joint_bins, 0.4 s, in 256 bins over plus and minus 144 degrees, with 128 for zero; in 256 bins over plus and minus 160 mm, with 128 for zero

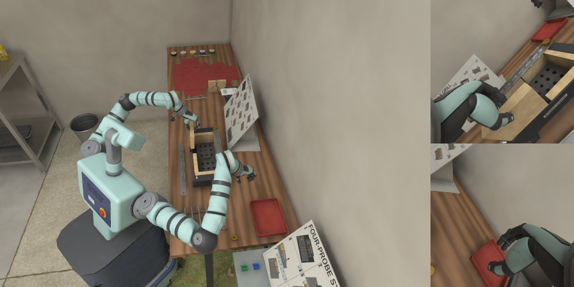R joints 131 115 -80 113 124 -114 89, 459 -449 1080, 0 0 -100, 88 -48 0, 32, tips 13 17 105, 20 62 105, 5 62 105. L joints 126 43 -65 87 122 -94 63, 539 -45 1080, -4 4 -100, -75 66 6, 14, tips 13 -26 104, 19 -53 105, 6 -53 105. Torso joints 123. Base. Camera -145 -825 2026, 52 47 -72, 67 -74 0

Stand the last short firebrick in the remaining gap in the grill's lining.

128 128 128 128 128 128 128 103 128 128 128 128 128 128 128 128 128 128 123 127 121 126 129 126 0 128 128 128 128 128 128 128 128 128 128 128 128 128
